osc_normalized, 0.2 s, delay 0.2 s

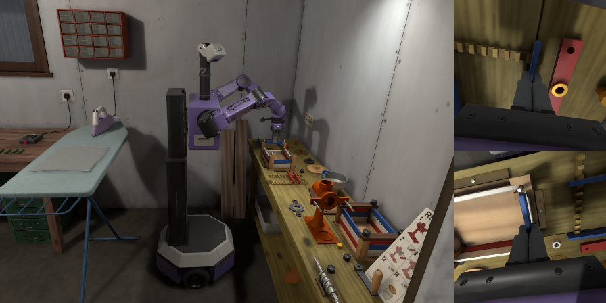R 501 108 108, 0 0 -100, 0 100 0, 6. L 583 328 30, 0 0 -100, 100 -1 0, 6. Base. Camera 10 -1675 760, 10 92 -38, 100 -9 4

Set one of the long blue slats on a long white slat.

[0.006, -0.001, -0.119, 0.000, 0.000, 0.000, 0.99, 0.000, 0.000, 0.000, 0.000, 0.000, 0.000, 0.99, 0.000, 0.000, 0.000]
